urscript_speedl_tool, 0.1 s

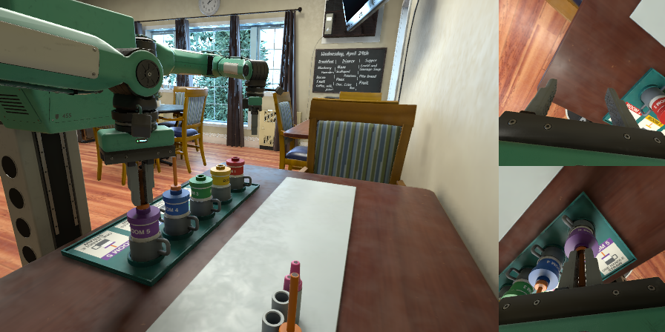R -186 197 461, -2 100 3, -81 0 -59, 10. L 21 167 1040, 0 100 0, 0 0 -100, 72. Base. Camera 326, 1 28 96, 100 -2 0

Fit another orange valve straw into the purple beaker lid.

speedl(in_tool([-0.004, 0.003, -0.002, 0.00, 0.00, 0.00]), a=5) # right
rq_move(205) # right
speedl(in_tool([0.000, 0.000, 0.000, 0.00, 0.00, 0.00]), a=5) # left
rq_move(88) # left
set_base([0.000, 0.000, 0.00])
